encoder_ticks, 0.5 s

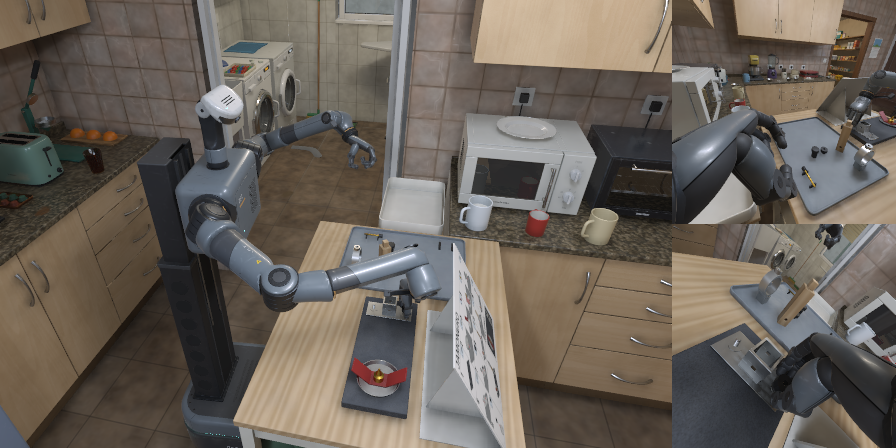R joints 63 52 -52 69 112 -81 -71, 637 -206 53, 0 0 -100, -10 99 0, 25, tips 17 26 124, 25 66 125, 6 70 125, -13 40 66. L joints -17 69 37 124 112 -64 20, 464 324 222, -1 -66 -75, -98 17 -13, 12, tips 17 -26 108, 26 -66 109, 6 -44 74, -13 -40 66. Torso joints 659. Base. Camera 551 -1178 1005, -10 82 -56, 99 12 0
2769,2639,1461,2832,3322,1122,1237,25,17,26,124,25,66,125,6,70,125,-13,40,66,1852,2838,2474,3459,3317,1314,2278,12,17,-26,108,26,-66,109,6,-44,74,-13,-40,66,659,0,0,2048

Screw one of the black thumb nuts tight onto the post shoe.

2726,2751,1423,3025,3253,1341,1566,5,19,46,119,24,56,122,6,60,122,-13,40,64,1854,2837,2472,3454,3319,1312,2275,12,17,-26,108,25,-66,109,6,-44,75,-13,-40,66,659,0,0,2048
